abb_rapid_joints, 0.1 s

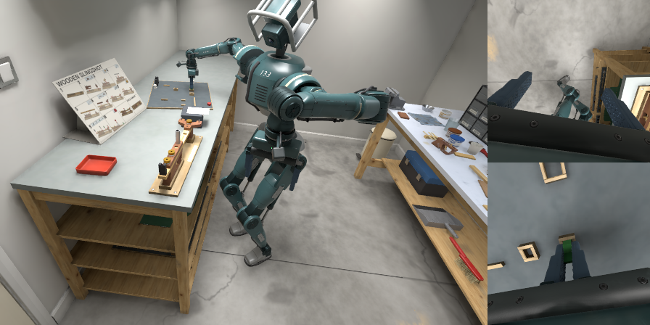R joints 77 104 -99 67 -78 71 -25, 205 -730 43, 1 0 -100, -25 -97 -1, 11. L joints 7 109 0 91 -71 97 -134, 353 535 268, -1 0 -100, 71 -71 -1, 110. Torso joints 407. Base. Camera 678 962 690, -40 -71 -58, -90 42 10
T_ROB_R: MoveAbsJ [76.9,104.4,-98.8,67.3,-77.6,70.9,-24.9], vmax, fine, tool0;
T_ROB_R: g_MoveTo 11.2;
T_ROB_L: MoveAbsJ [7.4,109.1,-0.4,91.4,-71.0,97.1,-133.8], vmax, fine, tool0;
T_ROB_L: g_MoveTo 110.0;
Set_torso [406.9];
Set_base [0.0,0.0,0.0];

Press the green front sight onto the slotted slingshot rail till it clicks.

T_ROB_R: MoveAbsJ [79.0,106.2,-95.5,70.3,-80.9,75.4,-22.8], vmax, fine, tool0;
T_ROB_R: g_MoveTo 0.0;
T_ROB_L: MoveAbsJ [7.3,109.2,-0.3,91.3,-70.9,97.2,-133.9], vmax, fine, tool0;
Set_torso [405.8];
